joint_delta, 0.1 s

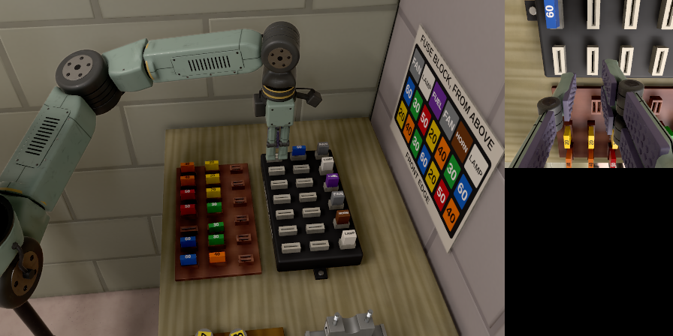R joints -74 106 81 81 75 100 -10, 707 297 118, 1 0 -100, 1 -100 0, 24. Torso joints 584. Base. Camera 587 -424 823, 7 68 -73, 100 -9 1

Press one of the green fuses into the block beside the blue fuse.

R436494469624478499434500 B500500500
